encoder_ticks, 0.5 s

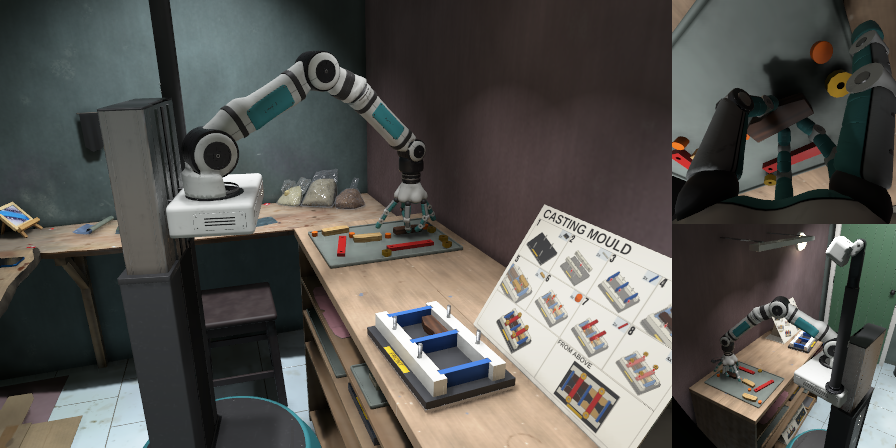R joints -26 54 80 0 46 103, 628 282 36, 0 1 -100, 22 -98 -1, 33, tips 0 -24 147, 99 -32 140, 14 20 146, -14 20 146, -99 -32 140. Torso joints 713. Base. Camera 295 -1234 584, 6 94 -33, 100 -7 -3
1750,2658,2953,2053,2576,3221,33,0,-24,147,99,-32,140,14,20,146,-14,20,146,-99,-32,140,713,0,0,2048

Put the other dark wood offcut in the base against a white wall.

1859,2506,3133,2049,2549,3232,19,0,-19,144,95,-31,142,12,16,145,-13,17,145,-95,-31,142,713,0,0,2048
